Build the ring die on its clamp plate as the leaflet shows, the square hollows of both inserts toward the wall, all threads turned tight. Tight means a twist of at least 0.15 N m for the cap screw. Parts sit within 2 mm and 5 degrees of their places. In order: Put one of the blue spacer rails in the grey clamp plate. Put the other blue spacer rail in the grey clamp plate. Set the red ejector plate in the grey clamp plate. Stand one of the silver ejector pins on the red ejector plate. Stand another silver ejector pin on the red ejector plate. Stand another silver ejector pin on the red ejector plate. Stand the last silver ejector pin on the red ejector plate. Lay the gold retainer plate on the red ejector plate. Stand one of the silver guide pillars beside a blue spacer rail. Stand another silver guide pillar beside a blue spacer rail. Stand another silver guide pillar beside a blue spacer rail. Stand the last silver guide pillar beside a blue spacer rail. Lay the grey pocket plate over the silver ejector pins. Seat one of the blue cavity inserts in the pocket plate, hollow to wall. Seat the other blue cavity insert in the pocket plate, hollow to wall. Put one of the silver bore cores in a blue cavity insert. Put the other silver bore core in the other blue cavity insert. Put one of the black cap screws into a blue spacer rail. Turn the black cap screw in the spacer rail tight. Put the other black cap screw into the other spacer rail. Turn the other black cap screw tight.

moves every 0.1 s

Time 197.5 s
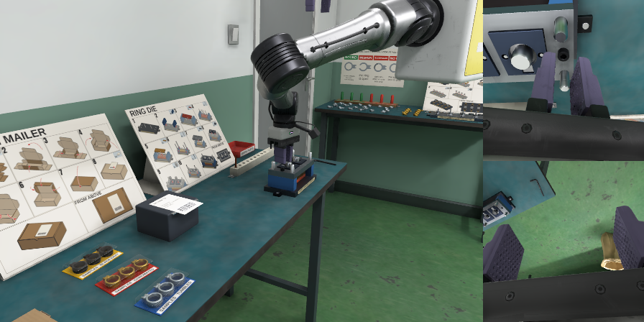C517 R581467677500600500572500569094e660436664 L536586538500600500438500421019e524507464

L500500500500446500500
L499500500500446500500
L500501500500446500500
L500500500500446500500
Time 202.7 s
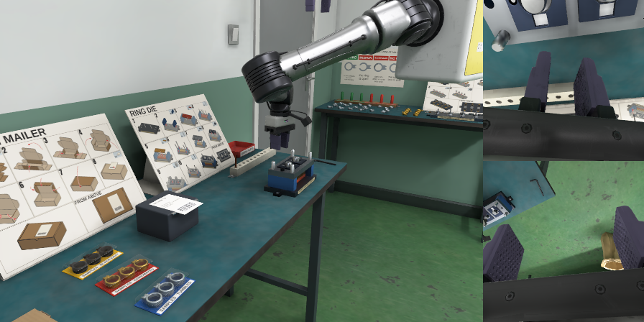C517 R581467677500600500572500569094e660436664 L535583568500600500430500428027e519516487

L499502555500461501500e500519550
L499503555500462501500
L499503555500462500500
L499502554500461500500
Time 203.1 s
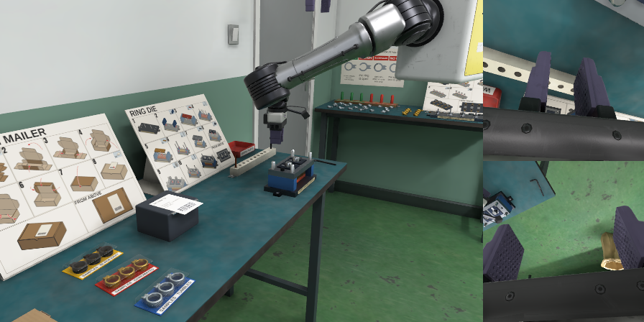C517 R581467677500600500572500569094e660436664 L534584591501600500478500402027e520524509

L499502554500461501500
L499503555501461501500
L499503555501462501500
L499503555500462501500
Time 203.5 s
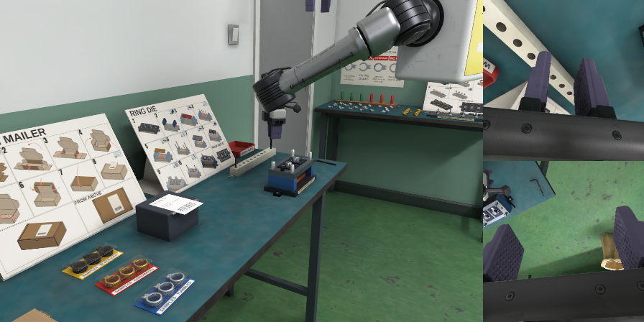C517 R581467677500600500572500569094e660436664 L534585611500600500527500404027e526530530

L499503555500461501500
L499504554501462500500
L499505550501465501500
L498507543500469501500
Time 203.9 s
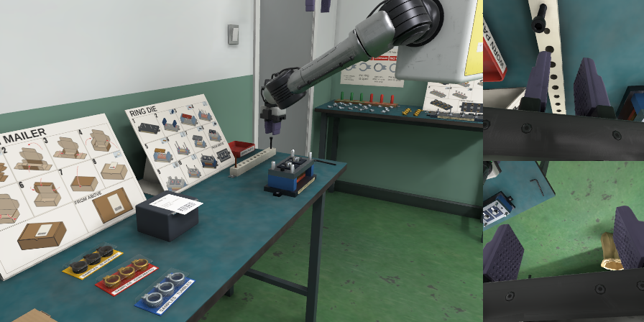C517 R581467677500600500572500569094e660436664 L534587635500600500576499435027e537531552

L499509532500477501500
L499509520501486501500
L498508509501493501500
hold
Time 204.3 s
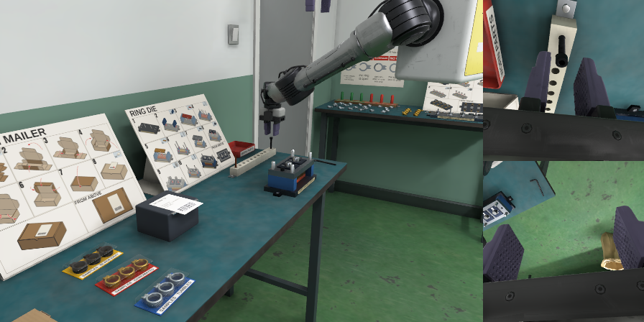C517 R581467677500600500572500569094e660436664 L534590642500600500587500451027e545530563

L499501500
hold
hold
L499504500
L499508500
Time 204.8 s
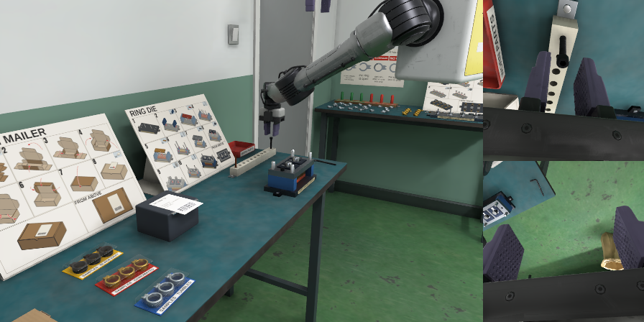C517 R581467677500600500572500569094e660436664 L533590642500600500587500450027e545530563

L500510500
L500509500
L500506500
hold
